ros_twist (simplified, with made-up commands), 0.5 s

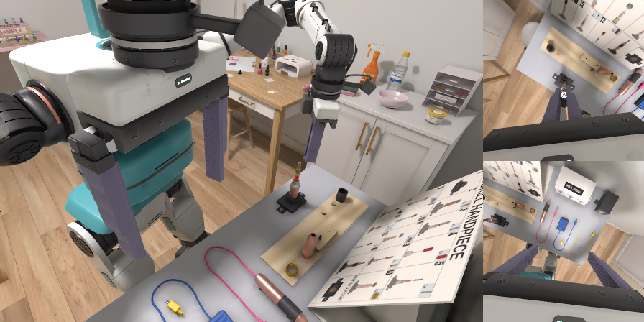R 388 -208 356, 0 0 -100, 0 -100 0, 128. L 429 217 183, 0 0 -100, 45 -90 0, 14. Base. Camera 556 -362 588, -39 69 -61, 85 52 4

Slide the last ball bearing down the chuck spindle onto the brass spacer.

right_twist: {linear: {x: 0.000, y: 0.000, z: 0.000}, angular: {x: 0.00, y: 0.00, z: 0.00}}
right_gripper: {position: 0.128}
left_twist: {linear: {x: -0.002, y: 0.002, z: -0.004}, angular: {x: 0.00, y: 0.00, z: -0.04}}
left_gripper: {position: 0.000}
cmd_vel: {linear: {x: 0.000, y: 0.000}, angular: {z: 0.000}}
